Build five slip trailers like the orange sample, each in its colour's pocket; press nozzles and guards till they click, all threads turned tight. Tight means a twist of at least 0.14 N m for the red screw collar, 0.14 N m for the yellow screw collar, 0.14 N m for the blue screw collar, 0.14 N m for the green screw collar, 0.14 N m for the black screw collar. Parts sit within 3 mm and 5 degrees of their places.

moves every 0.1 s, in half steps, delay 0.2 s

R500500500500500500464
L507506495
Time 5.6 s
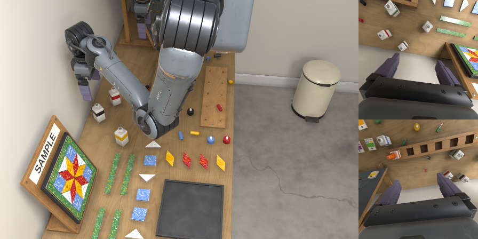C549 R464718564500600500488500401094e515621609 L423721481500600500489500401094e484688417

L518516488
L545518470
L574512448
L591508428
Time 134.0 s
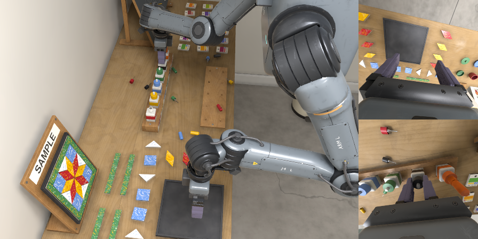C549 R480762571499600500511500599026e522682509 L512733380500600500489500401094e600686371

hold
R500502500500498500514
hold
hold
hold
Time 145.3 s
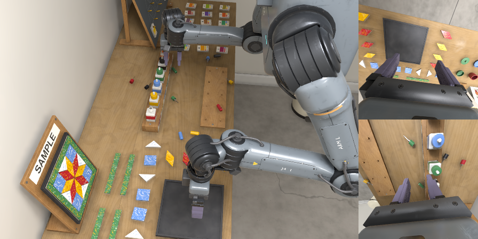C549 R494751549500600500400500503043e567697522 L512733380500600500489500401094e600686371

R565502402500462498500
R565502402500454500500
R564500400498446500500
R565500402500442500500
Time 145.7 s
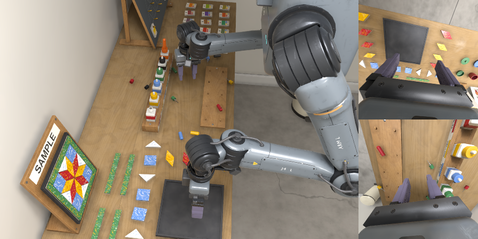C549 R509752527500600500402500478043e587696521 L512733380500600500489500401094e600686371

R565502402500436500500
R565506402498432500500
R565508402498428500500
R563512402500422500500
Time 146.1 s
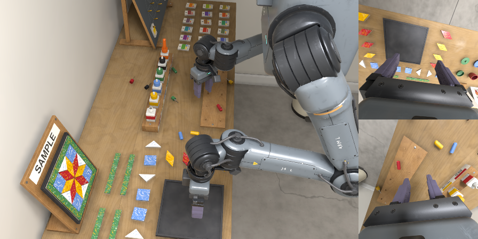C549 R523752505500600500423500436043e602691525 L512733380500600500489500401094e600686371

R561520405500418500500
R560530407500414500500
R555542413498416499500
R533558442498436500500
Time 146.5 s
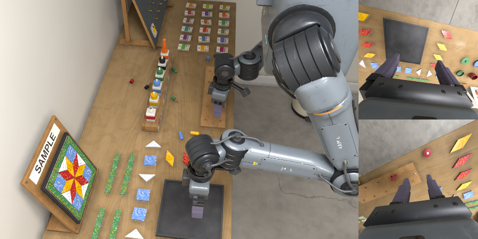C549 R538756483500600501474501403043e604687536 L512733380500600500489500401094e600686371

R517566469498460500500
R505552488500482500500
R501532498500494500500
R499514502
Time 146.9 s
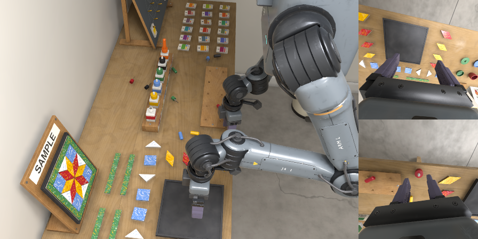C549 R545768472500600500517500401043e604688533 L512733380500600500489500401094e600686371

R499504502
R498500500
hold
R500502500
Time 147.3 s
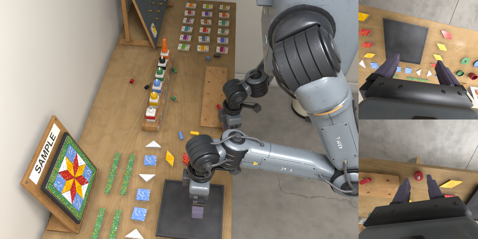C549 R545771472500600500518500402043e606688529 L512733380500600500489500401094e600686371

R498518500500502500500
R498532500
R498534500
R498530500
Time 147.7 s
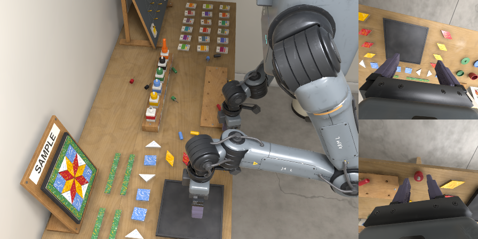C549 R545774472500600500517500402043e607688528 L512733380500600500489500401094e600686371

R500522500
R500514500
hold
hold
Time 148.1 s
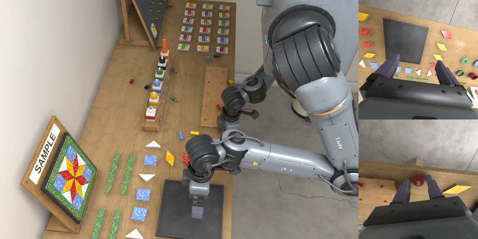C549 R545780472500600500517500402043e608689523 L512733380500600500489500401094e600686371

hold
R500500500500500500460
R500500500500500500460
R500500500500500500460
hold
R500500500500500500471
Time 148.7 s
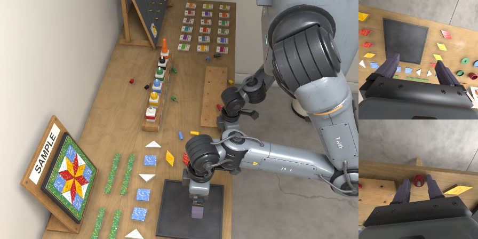C549 R545780472500600500517500402036e608689523 L512733380500600500489500401094e600686371

hold
R500490500500492500500
R500472500500476500500
R494450501500452500500
R486428503500426500500
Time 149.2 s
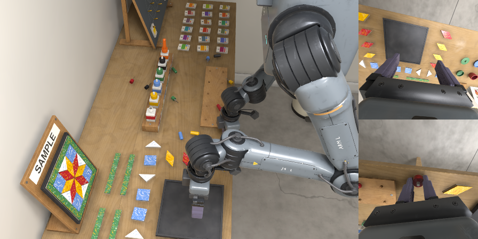C549 R545780472500600500520500402026e608689524 L512733380500600500489500401094e600686371

R473420509500408500500
R456426515500402498500
R439438519500400498500
R425454522500400500500
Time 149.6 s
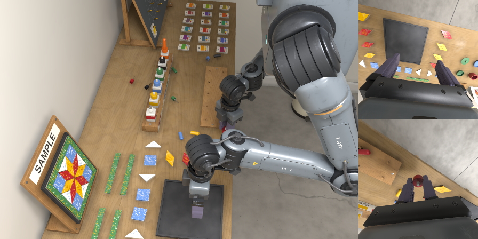C549 R542765473499600500567501425026e601688537 L512733380500600500489500401094e600686371

R412470528500400502500
R401482532500398500500
R397492533502398500500
R393496534502398501500
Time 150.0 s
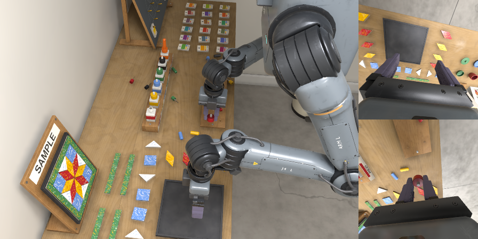C549 R525754478500600500600500493026e603691525 L512733380500600500489500401094e600686371

R390498537500398502500e415522447
R393500534500398500500
R400500530500400500500
R405500531500400502500
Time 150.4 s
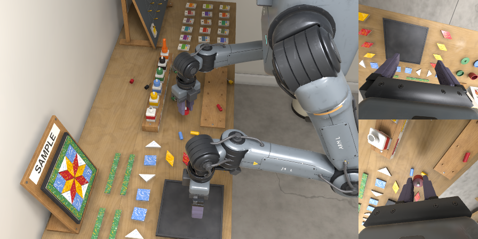C549 R501753486500600500575500566026e588697507 L512733380500600500489500401094e600686371

R416502527500398502500
R430504523500398500500
R445506518500400500500
R462506513500400500500
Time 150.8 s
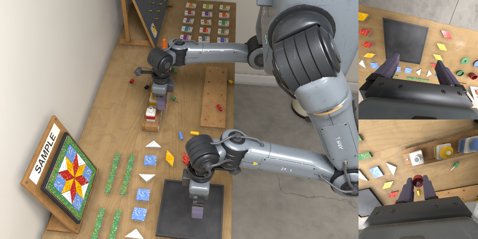C549 R480754493500600500506500600026e566698502 L512733380500600500489500401094e600686371

R480508509500408500500
R492508502500422500500
R500506500500442500500
R502504500500462500500
